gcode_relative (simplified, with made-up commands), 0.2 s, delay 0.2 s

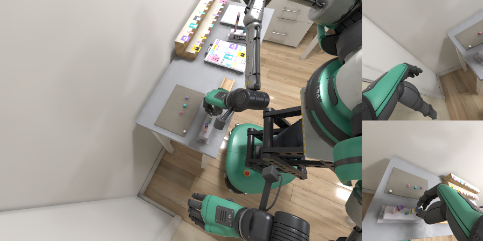R 402 34 963, 1 1 -100, 82 -57 0, 4, tips 15 38 124, 24 56 125, 6 57 125, -10 42 56, -22 42 51. L 356 347 1017, 0 0 -100, -100 0 0, 96, tips 15 12 123, 21 -106 124, 4 -106 125, -13 -107 122, -28 -104 102. Base. Camera 405 320 1537, 17 -36 -92, -97 -22 -10

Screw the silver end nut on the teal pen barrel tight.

T1 G91 G1 X0.1 Y-0.1 Z-0.4 A0.1 B-0.1 C8.5 S4.9
T1 M100 (thumb) -0.5 -6.1 1.5
T1 M100 (index) 0.5 3.2 1.0
T1 M100 (middle) 0.1 3.2 1.2
